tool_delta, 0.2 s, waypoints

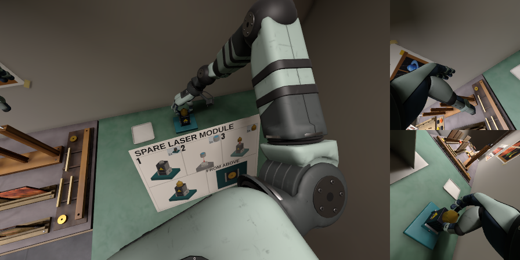R -50 574 421, 0 100 -1, -98 0 -18, 36, tips 13 15 104, 20 64 105, 5 64 105, -8 34 55. L -412 259 245, 0 100 0, 48 0 -88, 81, tips 13 10 103, 18 -89 104, 3 -89 105, -11 -90 102. Base. Head -29 60. Camera 685, 0 87 49, 100 0 0

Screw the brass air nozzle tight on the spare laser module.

R498498501500501416501t500500500i501501500m500500500r500500499 L499500500 B500500500
